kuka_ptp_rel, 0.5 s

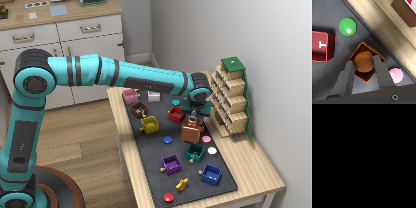R joints -2 16 95 12 63 113, 818 70 62, 9 19 -98, 90 -43 0, 34. Camera 487 -849 1050, 13 72 -68, 98 -18 -1

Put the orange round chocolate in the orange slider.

PTP_REL {A1 -0.40, A2 0.54, A3 0.17, A4 -2.07, A5 0.30, A6 1.23}
GRIP(31.2)
